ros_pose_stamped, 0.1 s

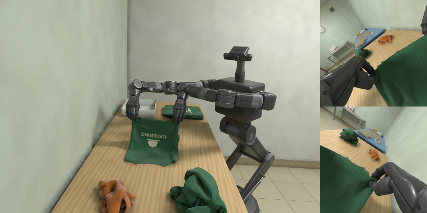R 708 -190 182, 5 23 -97, 62 76 21, 1, tips 18 44 122, 21 61 126, 5 60 125, -13 54 122, -28 56 110. L 528 -46 182, 22 8 -97, -68 -70 -21, 2, tips 16 -44 121, 16 -62 125, 4 -59 125, -12 -54 122, -28 -56 109. Base. Camera 1380 1004 678, -55 -78 -29, -82 56 5
right_pose: {position: {x: 0.7076, y: -0.1905, z: 0.1819}, orientation: {x: -0.328, y: -0.937, z: -0.116, w: 0.016}}
right_gripper: {position: 0.0015}
right_thumb: {thumb_x: 0.0179, thumb_y: 0.0438, thumb_z: 0.1217}
right_index: {index_x: 0.0212, index_y: 0.0611, index_z: 0.1256}
right_middle: {middle_x: 0.0047, middle_y: 0.0595, middle_z: 0.1249}
right_ring: {ring_x: -0.0127, ring_y: 0.0539, ring_z: 0.1217}
right_little: {little_x: -0.0281, little_y: 0.0559, little_z: 0.1095}
left_pose: {position: {x: 0.5277, y: -0.0463, z: 0.1824}, orientation: {x: -0.919, y: 0.378, z: -0.087, w: 0.079}}
left_gripper: {position: 0.0016}
left_thumb: {thumb_x: 0.0164, thumb_y: -0.0438, thumb_z: 0.1212}
left_index: {index_x: 0.0160, index_y: -0.0616, index_z: 0.1255}
left_middle: {middle_x: 0.0043, middle_y: -0.0592, middle_z: 0.1254}
left_ring: {ring_x: -0.0122, ring_y: -0.0535, ring_z: 0.1222}
left_little: {little_x: -0.0279, little_y: -0.0556, little_z: 0.1095}
base: {forward: 0.0000, left: 0.0000, turn_left: 0.000}

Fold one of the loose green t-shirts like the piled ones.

right_pose: {position: {x: 0.7084, y: -0.1899, z: 0.1873}, orientation: {x: -0.328, y: -0.937, z: -0.121, w: 0.015}}
right_gripper: {position: 0.0000}
right_thumb: {thumb_x: 0.0202, thumb_y: 0.0722, thumb_z: 0.1054}
right_index: {index_x: 0.0198, index_y: 0.0387, index_z: 0.1162}
right_middle: {middle_x: 0.0047, middle_y: 0.0492, middle_z: 0.1202}
right_ring: {ring_x: -0.0127, ring_y: 0.0540, ring_z: 0.1217}
right_little: {little_x: -0.0280, little_y: 0.0559, little_z: 0.1095}
left_pose: {position: {x: 0.5282, y: -0.0451, z: 0.1879}, orientation: {x: -0.918, y: 0.377, z: -0.088, w: 0.084}}
left_gripper: {position: 0.0000}
left_thumb: {thumb_x: 0.0198, thumb_y: -0.0720, thumb_z: 0.1053}
left_index: {index_x: 0.0196, index_y: -0.0379, index_z: 0.1157}
left_middle: {middle_x: 0.0049, middle_y: -0.0486, middle_z: 0.1200}
left_ring: {ring_x: -0.0121, ring_y: -0.0529, ring_z: 0.1220}
base: {forward: 0.0001, left: 0.0002, turn_left: 0.000}
